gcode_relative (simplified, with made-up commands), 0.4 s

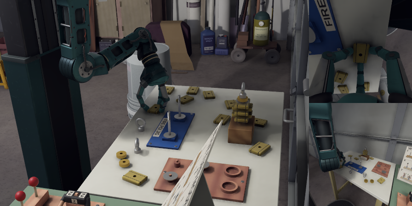R 208 189 16, 0 0 -100, -92 38 0, 46, tips 0 -30 153, 28 16 153, -27 16 153. Base. Camera 904 -974 647, -47 78 -42, 87 50 -5

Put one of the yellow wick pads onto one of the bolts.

G91 G1 X0.9 Y-0.3 Z6.4 A0.0 B0.0 C0.0 S43.1
M100 (thumb) 0.0 -1.3 -0.6
M100 (middle) -1.6 1.2 -0.7
